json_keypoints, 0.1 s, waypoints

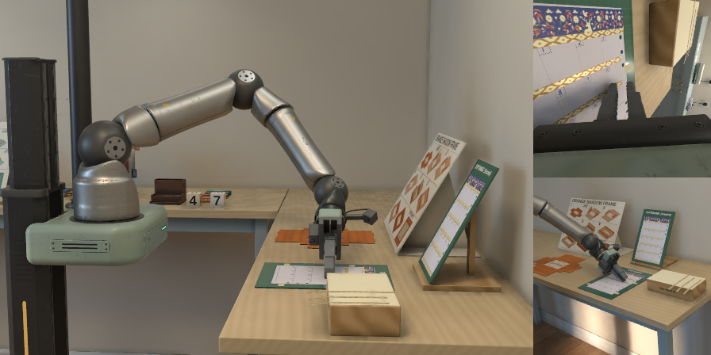R 541 -135 823, -1 -81 -59, 0 -59 81, 12. Camera 545 -1538 1178, -9 99 -12, 100 9 0
{"arm": {"points": [542.2, -38.1, 893.8, 541.3, -126.0, 810.6, 541.3, -144.6, 836.3]}}

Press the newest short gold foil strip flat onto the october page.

{"arm": {"points": [542.4, -41.1, 899.6, 541.5, -127.9, 815.1, 541.5, -147.5, 841.7]}}
